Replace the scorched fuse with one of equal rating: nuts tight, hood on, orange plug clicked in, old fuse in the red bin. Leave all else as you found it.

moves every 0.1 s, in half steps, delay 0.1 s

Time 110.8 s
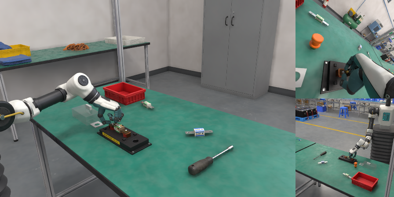C520 R457617488507599492597495523004t517534607i518561608m506544574r490540566l479539560e376573426

Rt500504500i500495500
hold
Ri501495500
Rt500502500i501494500
hold
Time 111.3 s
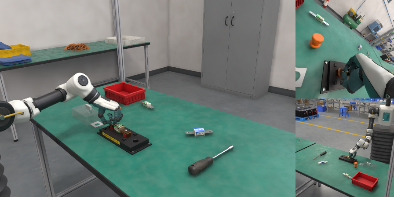C520 R457617488507599492597495523000t517537607i518557608m506544574r490540566l479539560e376573426

Rt500502500i500500499
R496498500500510500500t500503500
R496498500503538497500t500504500
R496498500504560494500t500500499i500499499
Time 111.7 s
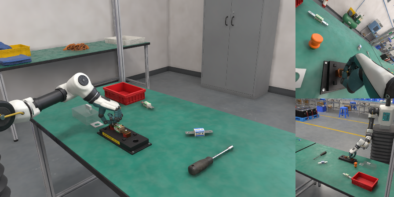C520 R457617488507599492598495520000t517539607i519556608m506544574r490540566l479539560e376573427

R496496502504568494500t500501498i500496499m500500499r500500499l500501499
R496496502503540497500t501503497i501494497m500500497r500500497l500500497
R498498501499472503500l501500497
R500498500494416507500i501495497m500500497r500500497l501500497
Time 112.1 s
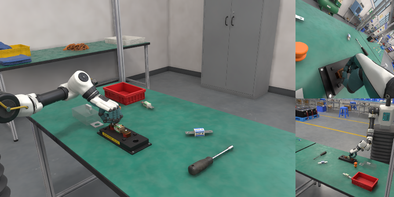C520 R457617488507599492598491480000t517540606i519555608m506544573r490540565l479539559e377570435

R499498498492398508500m500500497r500500497l501501497
R500498500492400508500m500500497r500500497
R499498503492400508500m500500497r500500497l500500498
R497498503494400507500m500500497r500500497l500500498
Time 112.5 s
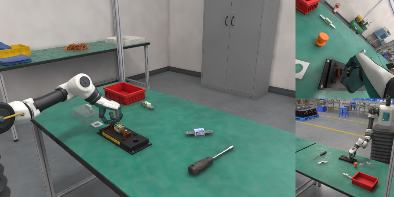C520 R457617488507599492589498546000t518540606i519555608m506544569r490540561l479540555e379574422

R497498503495398509500
R496498502493398509500t500504498m500500497r500501498l500501498
R496498502493398509500
R496500502493396509500
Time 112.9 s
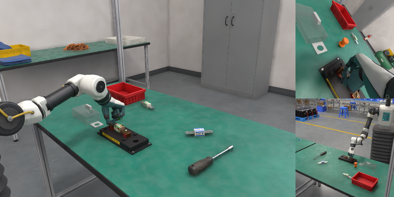C520 R458617489507599491533506594000t518540606i519555608m506544565r490540558l479540553e392571414

R496496502496422506500m500501498r499501499l500501499
R496494500500464504500
R496490500
R497486499r500502499
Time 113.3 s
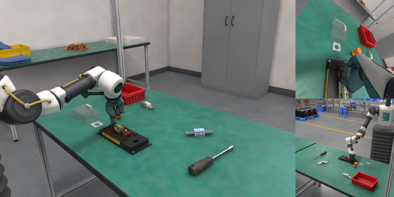C520 R457617490507599492479509597000t518539606i519555608m506545563r490541557l478541551e403565417

R497482499
R497484499
R497490499
R500494500
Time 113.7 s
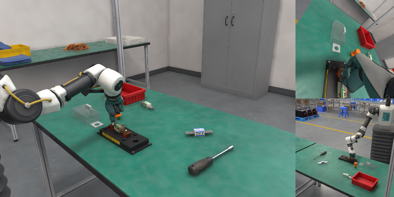C520 R457614489507599492479509597000t518541605i519553607m506545562r490543556l478541551e403565417

hold
hold
hold
R497498499t500502499i500498499m500500502r500500501l500500501
R497502499499508498500t500498500i500502500r500500503l501499503
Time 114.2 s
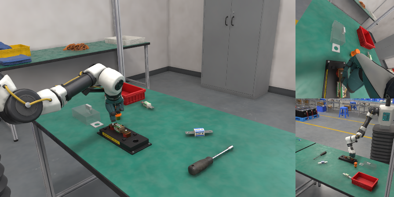C520 R457614490507599492479509597000t518541605i519553607m506545562r490543556l478541551e404564417

R497502497502544495500t500493501i499507501m500497507r500498507l501497505
R497500497506582493500t500493502i499507501m500499506r500498508l500499504
R497498497508600492500t500495501l500499503
R497496497509604490500m500500502r500499503
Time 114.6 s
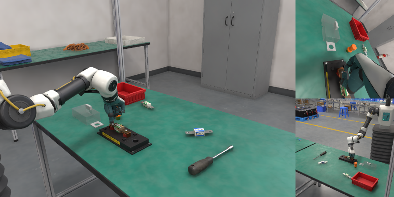C520 R458615489507599492511508599000t518536606i518558607m506543568r490541563l479539556e397568413

R495496498509602490500m500500502l500500502
R496498500507602491500m500500502
R496500500505600491500m500500502l500500502
R496498502505600491500m500500502
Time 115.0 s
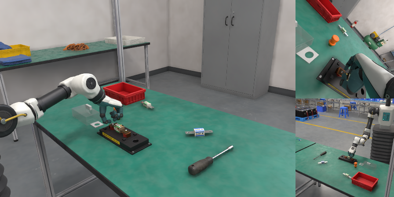C520 R457615488506600493577500563003t518534606i518560608m506543571r490540566l478539558e381574418

R496500500506604489500m500500502l501500501
R496498502506606489500m500500502
R496498502505586491500
R496500502502546495500
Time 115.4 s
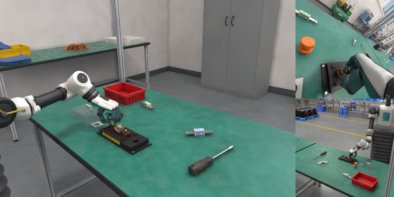C520 R457616488506600493599493492003t518534606i518560608m506543573r490540566l479539559e376571432

R496504500
R497500499
hold
hold
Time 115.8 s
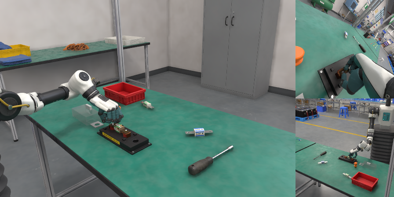C520 R456617488507599493595491472003t518534606i518560607m506543574r490540566l479539559e377569437

Rt500504500i501496501
hold
Ri501495500
Rt500502500i500495500
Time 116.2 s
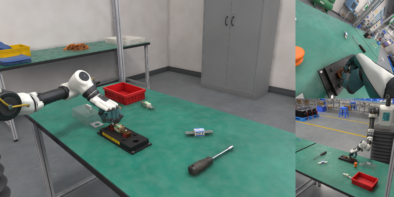C520 R457617488507599493595491472000t518537606i519557608m506543574r490540566l479539559e377569437

Ri500496500
Rt499502500i499501501
Rt500504500
Rt500504500
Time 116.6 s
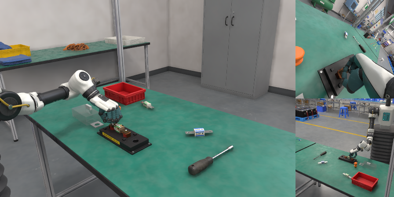C520 R457617488507599493596491472000t518539607i519553607m506543574r490540566l479539559e377569437

R499500498498480501500t500500499i500499500
R501500497495436504500t501502498i501496499m500500498r500500498l500500499
R501500497492406508500t501504497i501495499m500500497r500500497l500500497
R501498497492396508500m500500497
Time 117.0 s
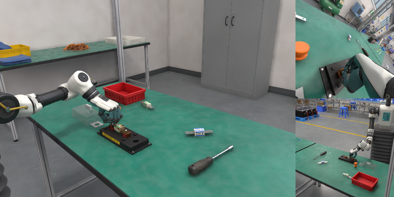C520 R457617489507599492599492493000t518540606i519553607m507543574r490540565l479539559e376571432

R500498500492398508500i500497499m500500497r500500497l501501497
R500500500492400508500m500500497r500500497
R499500503495400509500m500500497r500500497l501501498
R499500503495400509500m500500497r500500497l500500498
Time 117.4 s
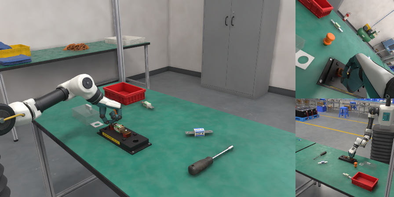C520 R457617489507599491577500564000t518541606i519551606m507543569r490540561l479540555e381574419

R497500503493398509500m500500497l500500498
R497500503493398509500t500503499m500500497r500501498l500500498
R497500503493398509500m500501498l500501499
R498498501496426506500r499502499
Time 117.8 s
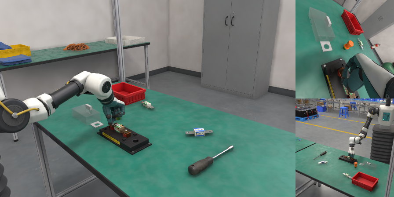C520 R457617489507599491512508599000t518540606i519552606m507543566r490540558l479540553e396569414

R498496501500466504500
R498492501m500500501
R498488501
R497484499t501504498
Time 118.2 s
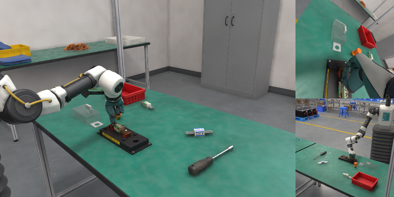C520 R457616489507599492479509597000t517540606i519551607m507544565r490542558l478541552e403565417

R497484499i501497499m500501499
R497488499m500501498r500501499l500500499
hold
Ri500496498r500501499
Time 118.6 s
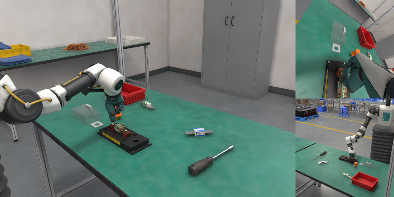C520 R457614489507599492479509597000t518541606i520551607m507545564r490542557l478541552e403565417

Rt500505497m500500499r500501499
Rt500503498i500498499
R498498501t500501499i500500499m500500501r500500501
R498502501t500497500i499505501m500499505r500498503l500500503
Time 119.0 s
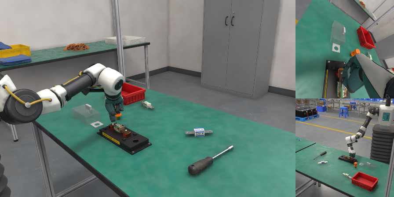C520 R457614489506599492479509597000t517540606i519551607m507545563r490543556l478541551e404565417

R497502499503532497500t500493501i499509501m499499509r500499505l501498506
R498500496506574493500t500493501m500499505r500498508l500499504
R496498495507598491500t500495500m500500502
R495496498507604491500m500500502l500500502
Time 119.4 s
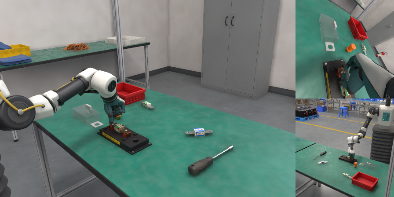C520 R458615489506599492514507599003t517534607i518560608m506544570r490541564l478540556e399568413

R496498500507604491500t500500499
R497498499507602491500t500501500r500500501
R497500499507602491500m500500502l501500501
R496500500506602489500m500500502
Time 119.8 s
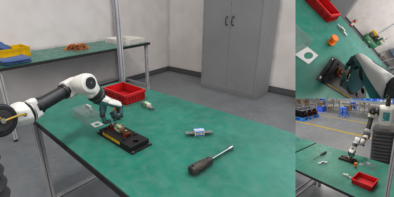C520 R457615488506600493579500561004t517534606i518561608m506544572r490540566l478540558e383574417

R496498500506602489500
R494498502507604491500l500499501
R494498502505596491500
R496500502501560493500
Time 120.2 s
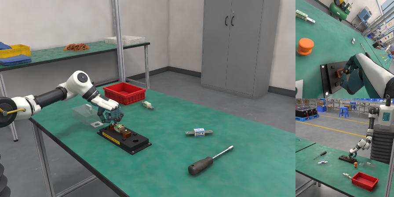C520 R456616488506600494599493489003t517534606i518561608m506544574r490540566l479539559e376572431

R498502501
R497502499
hold
hold
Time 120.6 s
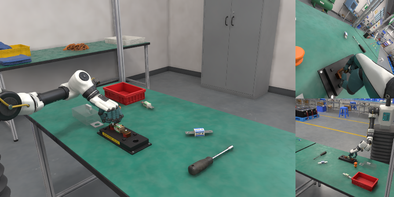C520 R457617488508599492595490472003t517534606i518560608m506544574r490540566l479539559e377569437

Rt500504500i500495500
hold
Ri500495500
Rt500502500i501495500
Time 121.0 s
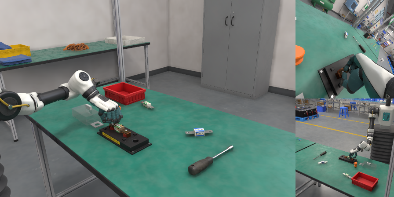C520 R456617488507599492596491472000t517537606i518556608m506544574r490540566l479539559e377569437

Ri501495500
R497496499t500502500i500500499
R497498499501490502500t500503500i500501499
R498498501498450505500t500504500
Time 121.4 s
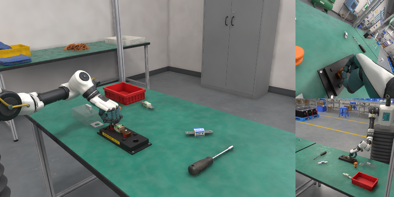C520 R457617488507599492596491473000t517539606i519555608m506544574r490540566l479539559e377569437

R500496500494412507500t500500499i500498499
R501496497492398508500t501502498i501495498m500500498r500500498l500501499
R502496499492398508500t501502497i501493497m500500497r500500497l501500497
R500498500494398507500t501503498i501494497m500500497r500500497l501501497
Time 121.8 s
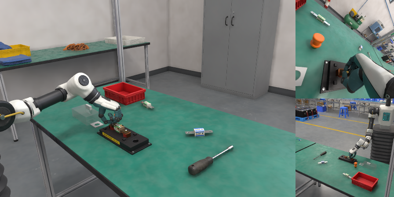C520 R457617488506599492594497535000t518540606i519555608m506544573r490540565l478539559e377573426

R499498503494400507500m500500497r500500497
R497498503494400507500m500500497r500500497l501500498
R494498502493400509500t500504498m500500497r500500497l500500498
R494498502493398509500m500500497r500500497l500500498
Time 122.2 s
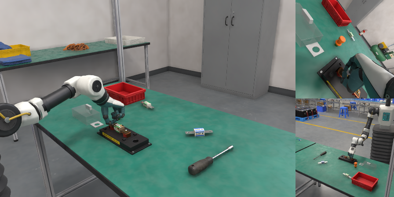C520 R458617489508599492545504589000t518540606i519555608m507544569r490540562l479540555e387573415

R494500502493398509500
R496498502495414509500m500500497r500501497l500501498
R496494500498456505500
R497492499m500500497r500501498l500501498
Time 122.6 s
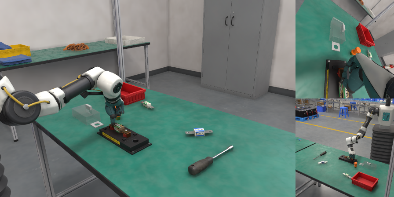C520 R457617490507599492480509598000t518539606i519555608m507544566r490541558l479541553e402566417

R497486499
R497482499m500501498r500501499l500501499
R497482499i501496498l500501499
R497488499r499501499
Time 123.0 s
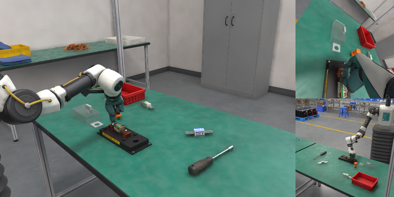C520 R457615490507599492479509597000t518541605i519553607m507544563r490542557l478542551e403565417

Rr499501499
hold
hold
R497490499500506500500
